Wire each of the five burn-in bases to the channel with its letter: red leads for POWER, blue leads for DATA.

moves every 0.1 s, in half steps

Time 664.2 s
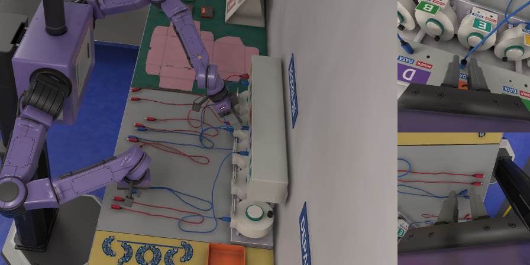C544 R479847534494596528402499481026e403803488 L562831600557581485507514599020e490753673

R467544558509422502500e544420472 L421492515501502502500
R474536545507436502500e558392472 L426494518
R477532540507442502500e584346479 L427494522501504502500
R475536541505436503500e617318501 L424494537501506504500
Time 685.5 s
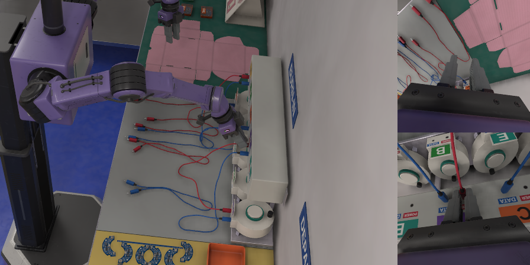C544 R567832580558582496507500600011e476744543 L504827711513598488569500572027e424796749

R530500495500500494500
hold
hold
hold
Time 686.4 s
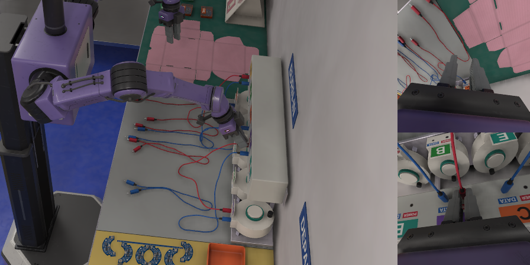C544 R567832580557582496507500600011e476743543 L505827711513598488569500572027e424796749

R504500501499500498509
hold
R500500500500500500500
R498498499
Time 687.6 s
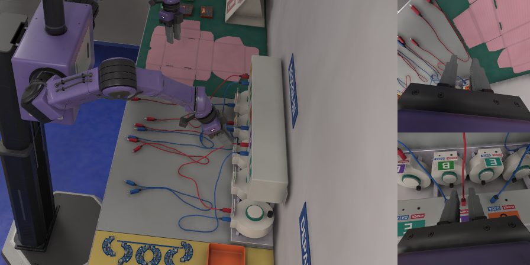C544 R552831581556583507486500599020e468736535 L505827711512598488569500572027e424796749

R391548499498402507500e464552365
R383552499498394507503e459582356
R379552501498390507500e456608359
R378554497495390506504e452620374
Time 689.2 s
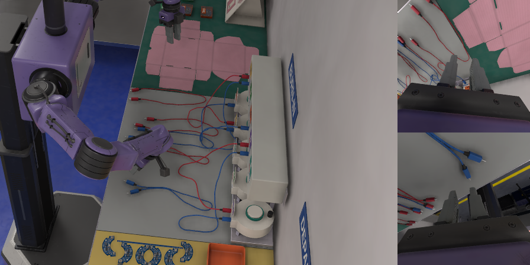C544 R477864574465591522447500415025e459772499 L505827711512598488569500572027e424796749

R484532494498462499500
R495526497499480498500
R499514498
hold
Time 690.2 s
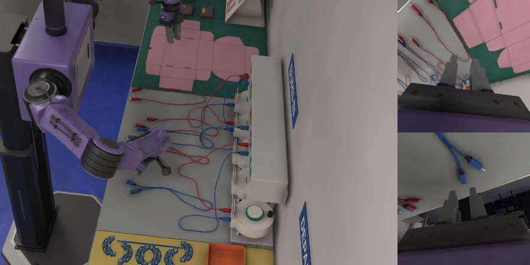C544 R475869573462591515463500407025e462774502 L505827711512598488569500572027e424796749

R501514498504500513500
R503524497508502521497
R503534497509502524500
R505542496509502524500
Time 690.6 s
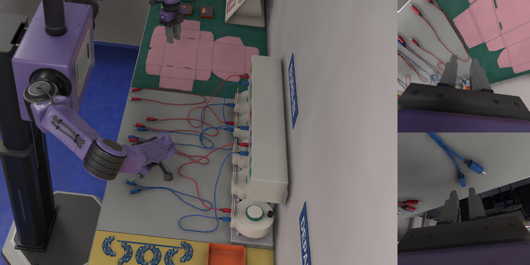C544 R475873572454587519463500407022e464778503 L505827711512598488569500572027e424796749

R504542499507500517500
R502538499
R500526500501500504500
R499516498
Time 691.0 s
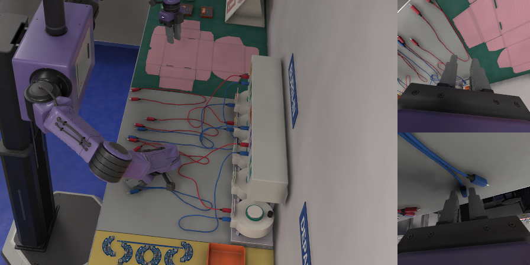C544 R475879572447582521463500407022e467783506 L505827711512598488569500572027e424796749

hold
R500502500500500500478
hold
hold
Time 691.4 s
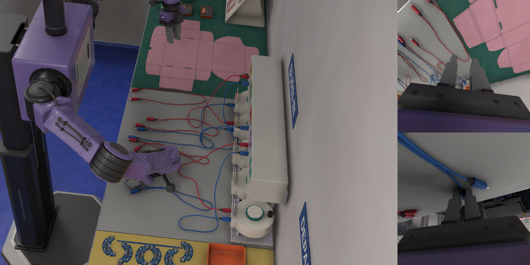C544 R476880572446582521463499407011e467783507 L505827711512598488569500572027e424796749

hold
hold
Re509480508
Re525456528 Le500496500
R500500500e536434544
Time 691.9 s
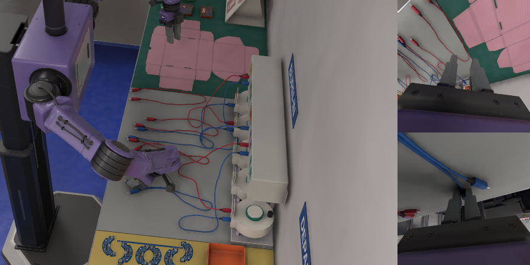C544 R475880572446582521463500407011e468781508 L505827711512598488569500572027e424796749

Re542430558
Re541430567
Re539434574
Re534438578
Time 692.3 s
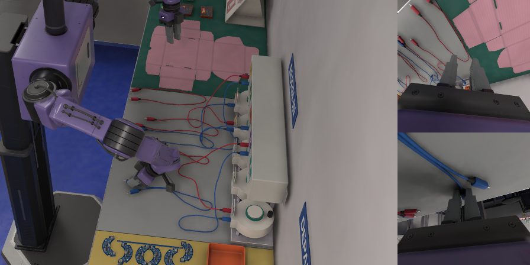C544 R475880572446582521463500407011e475769518 L505828711512598488569500572027e424796749

Re531446583
Re525448584
Re520456582
R501494498e511464559
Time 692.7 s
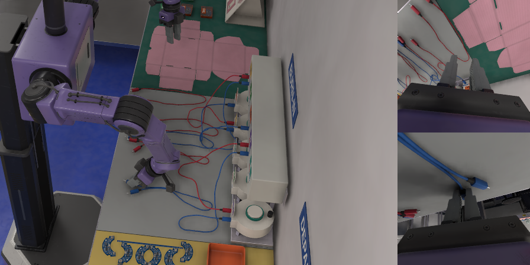C544 R476880572446582521462500407011e480760532 L505827711512598488569500572027e424796749

R499482498e501470531
R500456500500502500500e487456506
R503432503500506500500
R514420512500520500500
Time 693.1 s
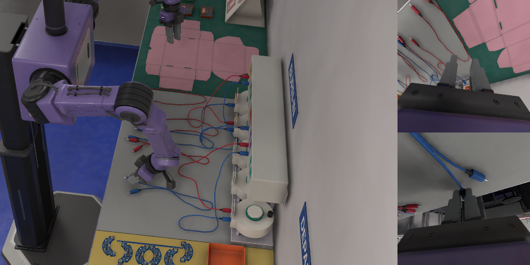C544 R476874572447582522462500408011e479753536 L505827711512598488569500572027e424796749

R526422524500536500500
R546438541500562500500
R562456553502584499500
R577468561502600501500
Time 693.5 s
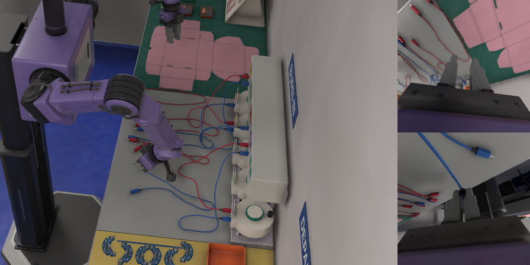C544 R482863578456582536436500423011e473745531 L505827711512598488569500572027e424796749

R585474562502610501500
R590474563502614499500e482484482
R592476562500616500500
R593476560499614498500
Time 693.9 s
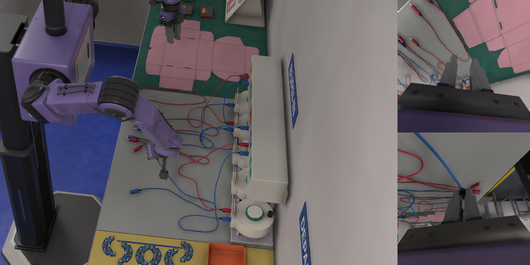C544 R497859589487582556403500478011e470743527 L505827711512598488569500572027e424796749

R592476556499614498500
R593474554499616498500
R592476550500616500500
R599476546500616500500
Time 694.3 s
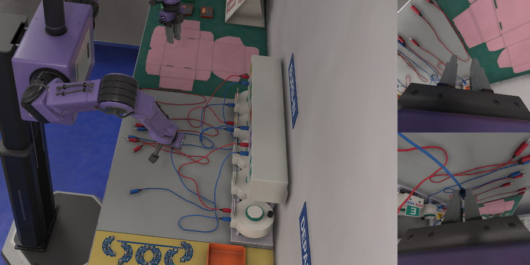C544 R513854598524582552410500543011e470742529 L505827711512598488569500572027e424796749

R606478539499614498500e529512556
R617480528499614498500
R625484515499614498500
R623490501499608498500
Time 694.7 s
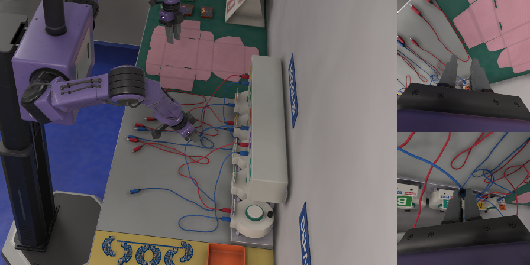C544 R532851603551582525455500590011e475743541 L505827711512598488569500572027e424796749

R617498492499596498500
R595512490499574498500
R577530492500550500500
R551552495500528500500
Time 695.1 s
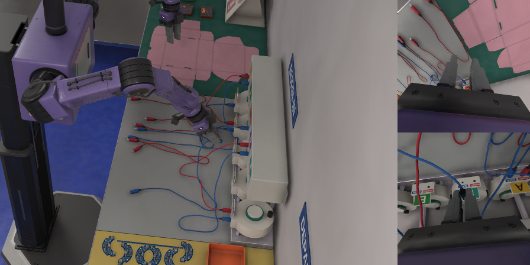C544 R549852602557582499502500600011e480749555 L505827711512598488569500572027e424796749

R530572495
R512580498
R502576499
R501556502
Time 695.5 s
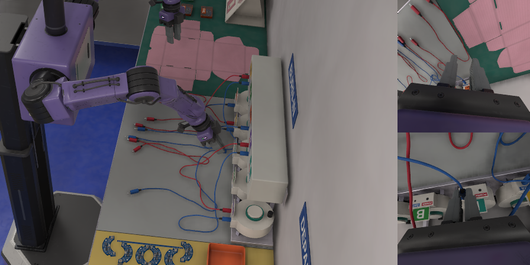C544 R553864601557582496508500600011e483759559 L505827711512598488569500572027e424796749

R500536500
hold
hold
hold
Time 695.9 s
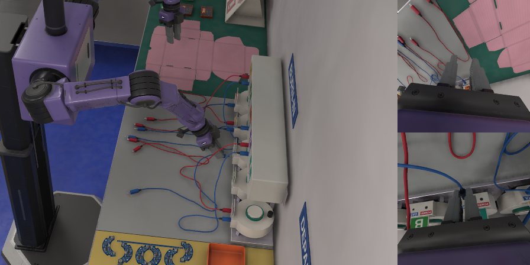C544 R553869601557582496507500600011e484762560 L505827711512598488569500572027e424796749

R498500501
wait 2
R500500500
R502500501
R510500499
R516500499
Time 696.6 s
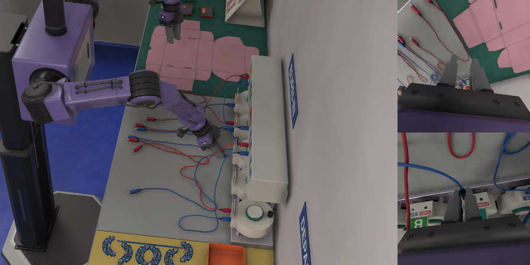C544 R554869601557582496507500600011e484763560 L505827711512598488569500572027e424796749

R520500498
R520500498
R522500498501500498500
R526500496
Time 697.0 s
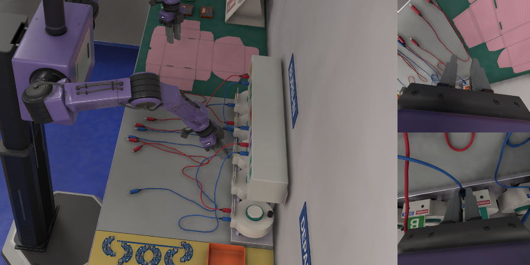C544 R557869601557582496507500600011e485765560 L505827711512598488569500572027e424796749

R530500497
R534498496
R534500494498500494500
R536500494499500490500
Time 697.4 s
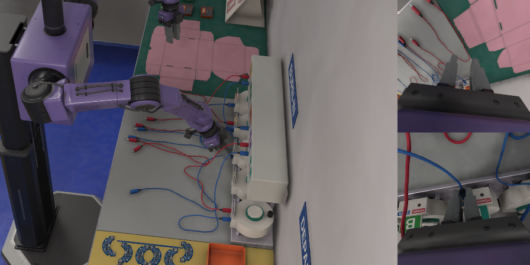C544 R560869601557582496507500600011e485767560 L504827711513598488569500572027e424796749

R532500495
R532500495500500494500
hold
hold
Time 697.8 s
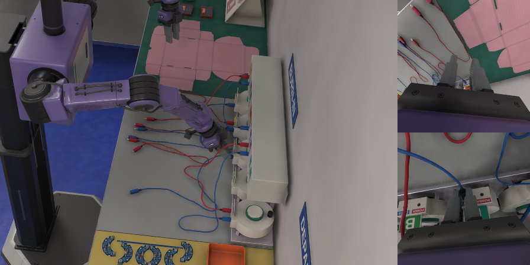C544 R560869601557582496507500600011e485767560 L504827711513598488569500572027e424796749

hold
hold
R516500497499500496500
R504500499499500498500
R502500499
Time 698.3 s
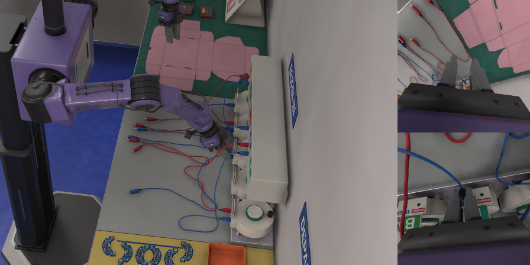C544 R560869601557582496507500600011e485767560 L505827711513598488569500572027e424796749

R502500499499500498515
hold
hold
hold
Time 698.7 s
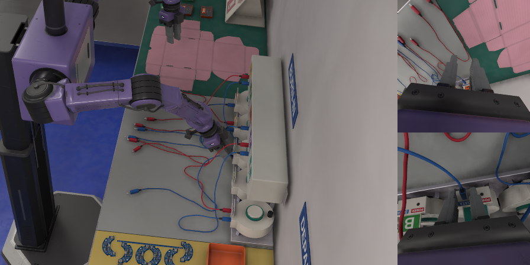C544 R560869601558582496507500600026e485766560 L505827711512598488569500572027e424796749

R498500501
hold
hold
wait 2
R500492500
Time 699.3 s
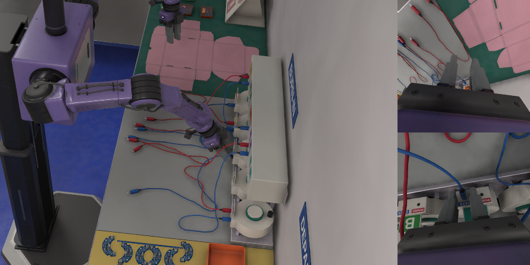C544 R560869601558582496507500600026e485766561 L505827711512598488569500572027e424796749

R498482501
R490460501
R477442501
R454436501
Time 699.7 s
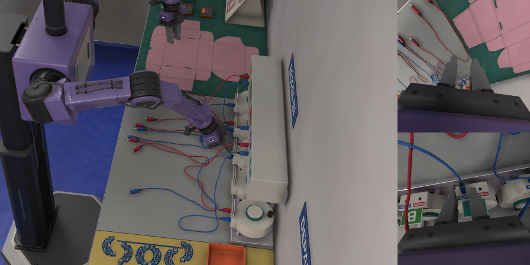C544 R559864601558581496507500600026e484761559 L505827711512598488569500572027e424796749

R432442504
R412456505
R402468506501502502494
R392476507
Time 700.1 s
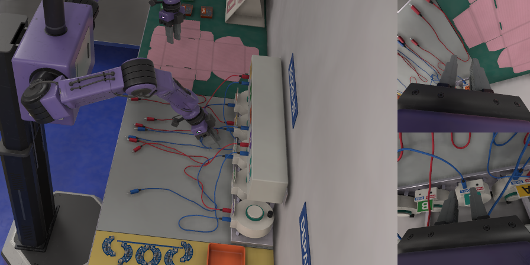C544 R546855602558581496507500600019e480749557 L505827711512598488569500572027e424796749

R387478507
R393480507
R407484505
R436490502
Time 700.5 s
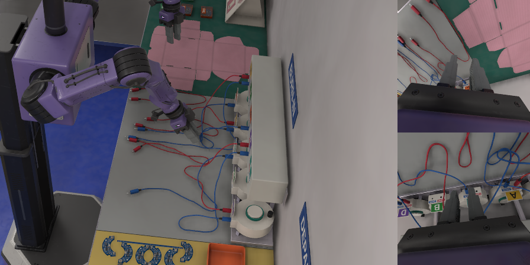C544 R530852603558582496507500600020e476741557 L505827711512598488569500572027e424796749

R461496503e495490497
hold
hold
hold
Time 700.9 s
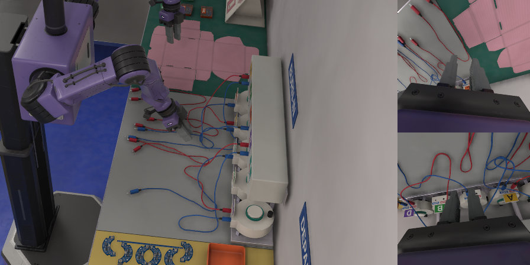C544 R523851603557582496507500600020e475740557 L505827711512598488569500572027e424796749

hold
R498500499500496500500
R495500497500488500500
R489502491500472500500
R481506487499452502500
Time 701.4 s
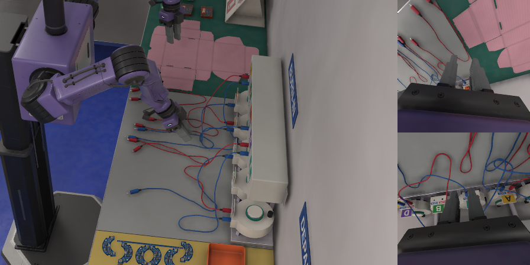C544 R522851603557582499501500600020e475739555 L505827711512598488569500572027e424796749

R471510479499428504500
R461512474500408506500
R452514471498394507500
R447516468497388505500
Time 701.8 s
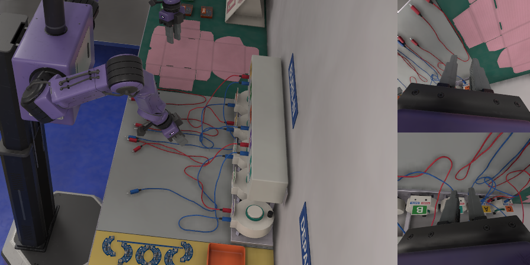C544 R517853599549583525455500589020e472738542 L505827711512598488569500572027e424796749

R444516467495388506500
R444516465495388504503
R442516461495388504500
R444516458495386504500
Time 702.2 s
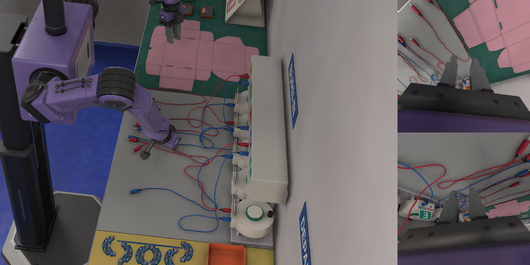C544 R507856594523585547410501543023e468739530 L505827711512598488569500572027e424796749

R443516455494386502500e499512484
R444516452492386502503e507512496
R444516452494386500500e512514505
R443516450494388500500
